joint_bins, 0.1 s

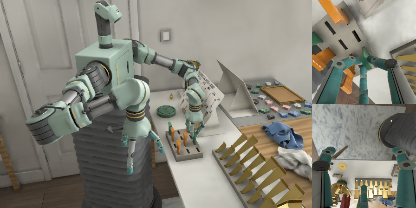R joints 108 86 -89 119 -129 133 75, 336 -453 372, 0 0 -100, 0 100 0, 142, tips 0 -82 147, 71 41 147, -71 41 147. L joints 64 27 -85 103 -148 107 69, 446 90 106, 0 0 -100, 88 47 0, 15, tips 0 18 147, 11 -9 145, -12 -9 145. Torso joints 432. Base. Camera 612 -1128 969, -26 83 -49, 96 28 -3

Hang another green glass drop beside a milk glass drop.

128 128 128 128 128 128 128 255 128 128 128 128 128 128 128 128 128 128 128 128 128 128 128 128 0 128 127 127 130 129 129 127 128 129 128 128 128 128
